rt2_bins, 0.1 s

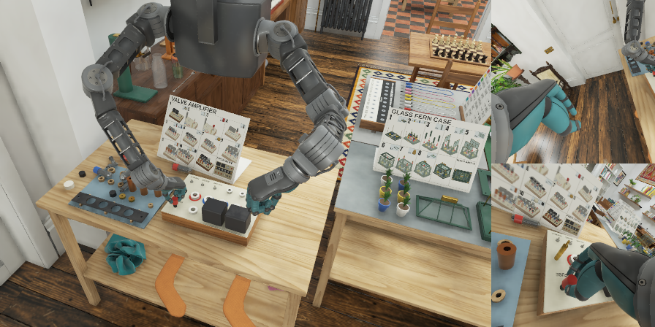R 368 -46 918, -2 -1 -100, -86 51 1, 16, tips 15 30 124, 23 62 125, 6 60 125, -10 43 56. L 652 371 1289, 2 -5 -100, -49 87 -5, 4, tips 15 -33 124, 16 -61 125, 7 -43 74, -10 -40 66. Base. Camera 1247 519 1936, -74 -24 -63, -33 94 3

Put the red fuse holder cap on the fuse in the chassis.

0 129 128 128 127 130 128 253 128 129 127 128 127 127 128 128 128 128 128 128 128 128 128 128 128 128 242 128 128 128 128 128 128 128 128 128 128 128 128 128 128 128
